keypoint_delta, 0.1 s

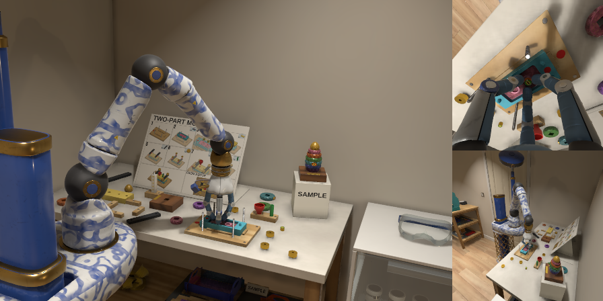R 2 662 1434, -1 100 0, -1 0 100, 17, tips 0 -16 146, 15 8 147, -14 8 147. Base. Camera 708, 1 29 96, 100 -4 0

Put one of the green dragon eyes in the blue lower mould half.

R501476496513501507514497516t500500500i500500500m500500500 B500500500
